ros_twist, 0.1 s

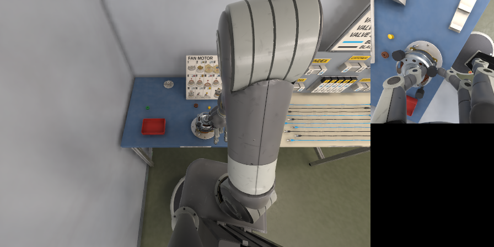R 413 87 135, 12 7 -99, -85 -50 -14, 25, tips 0 -26 176, 30 102 174, 0 22 177, -30 95 176. Base. Camera 2 172 873, 46 10 -88, 21 -98 0

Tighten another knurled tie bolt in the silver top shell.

twist: {linear: {x: 0.006, y: -0.002, z: -0.002}, angular: {x: -0.05, y: -0.01, z: 1.95}}
gripper: {position: 0.027}
thumb: {thumb_x: 0.000, thumb_y: 0.000, thumb_z: 0.000}
index: {index_x: 0.000, index_y: 0.016, index_z: -0.006}
middle: {middle_x: 0.000, middle_y: 0.014, middle_z: 0.002}
ring: {ring_x: 0.000, ring_y: 0.030, ring_z: -0.020}
cmd_vel: {linear: {x: 0.000, y: 0.000}, angular: {z: 0.00}}
